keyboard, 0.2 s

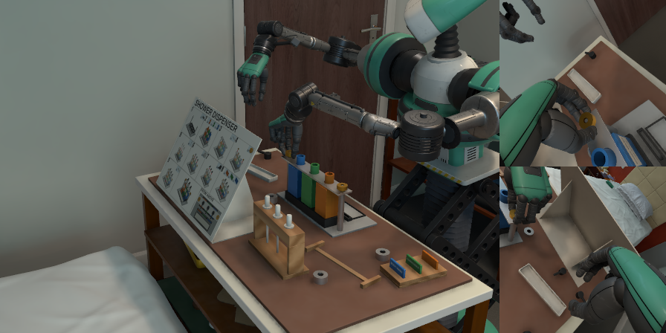R 14 572 1827, 0 100 0, -54 0 -84, 37, tips 15 21 124, 24 73 125, 6 73 125, -10 40 67, -21 39 60. L 105 663 1623, -1 100 0, 39 0 -92, 17, tips 20 -31 124, 23 -65 126, 5 -60 124, -10 -40 61, -21 -39 55. Base. Camera 1627, 0 40 92, 100 1 0

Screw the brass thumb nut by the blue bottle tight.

R> x1 L> e10 x16 thumb 0 -6 -4 index -1 4 -2 middle 0 1 -1 ring 0 0 -2 little 0 0 -1
